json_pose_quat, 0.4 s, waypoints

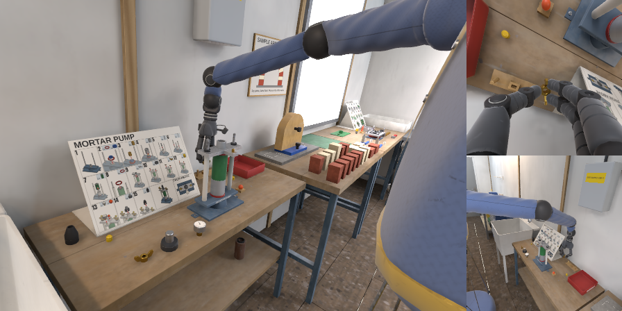R 938 -389 116, -2 10 -99, -37 92 10, 8, tips 0 -17 176, 15 14 177, -15 15 178. Base. Camera 149 401 528, 59 -74 -33, -76 -64 9
{"arm": {"position": [0.938, -0.389, 0.116], "rotation": [0.001, 0.187, -0.981, -0.053], "gripper": 0.008, "thumb": [0.000, -0.017, 0.176], "index": [0.015, 0.014, 0.177], "middle": [-0.015, 0.015, 0.178]}, "base": [0.000, 0.000, 0.000]}

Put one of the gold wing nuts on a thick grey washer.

{"arm": {"position": [0.870, -0.429, 0.210], "rotation": [0.006, 0.433, -0.901, -0.033], "gripper": 0.000, "thumb": [0.000, -0.004, 0.171], "index": [0.015, 0.004, 0.174], "middle": [-0.015, 0.005, 0.174]}}
